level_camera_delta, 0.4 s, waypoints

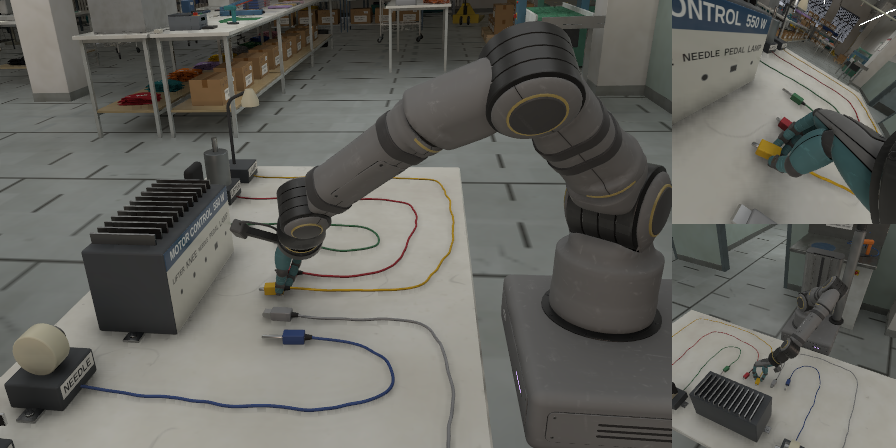R -104 458 820, -31 95 6, 17 -1 98, 10, tips 12 27 104, 18 51 106, 3 49 105. Base. Camera 477, -2 40 92, 100 4 0

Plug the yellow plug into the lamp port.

R494457546500500500490t502517495i499488496m500496499 B501500500
